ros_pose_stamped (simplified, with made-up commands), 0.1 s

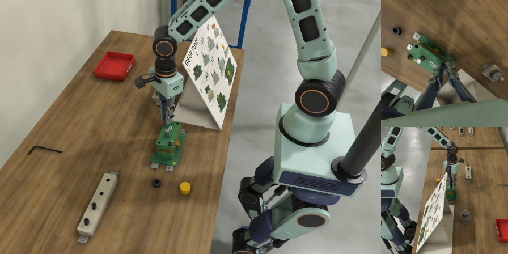R 460 -3 102, 1 0 -100, 79 -61 0, 11. Base. Camera 254 703 822, 12 -68 -72, -98 -21 3
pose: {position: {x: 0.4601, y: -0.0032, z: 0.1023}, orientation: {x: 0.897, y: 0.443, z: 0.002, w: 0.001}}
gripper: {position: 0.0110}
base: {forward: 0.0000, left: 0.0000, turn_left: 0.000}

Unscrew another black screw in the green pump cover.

pose: {position: {x: 0.4601, y: -0.0032, z: 0.1043}, orientation: {x: 0.897, y: 0.442, z: 0.003, w: 0.001}}
gripper: {position: 0.0213}
base: {forward: -0.0001, left: -0.0002, turn_left: 0.000}
